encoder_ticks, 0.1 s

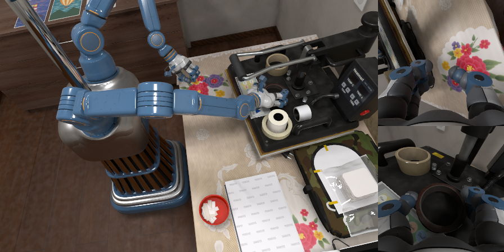R joints 16 59 11 79 102 23 -70, 722 -119 200, 75 52 -41, 61 -78 12, 74, tips 0 -49 116, 15 42 118, -16 53 117. L joints 27 40 27 142 7 -30 -53, 415 70 154, 52 -42 -74, -68 33 -66, 24, tips 0 24 116, 15 -22 117, -15 -22 117. Torso joints 201. Camera 456 -760 1053, -7 54 -84, 98 -10 -15
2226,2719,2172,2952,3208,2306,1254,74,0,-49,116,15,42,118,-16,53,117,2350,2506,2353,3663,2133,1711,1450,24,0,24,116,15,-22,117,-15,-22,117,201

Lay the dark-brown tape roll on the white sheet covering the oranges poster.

2245,2667,2170,3053,3295,2332,1154,59,0,-42,115,15,42,118,-15,41,117,2350,2506,2353,3663,2133,1711,1450,25,0,25,116,15,-22,117,-15,-23,118,201
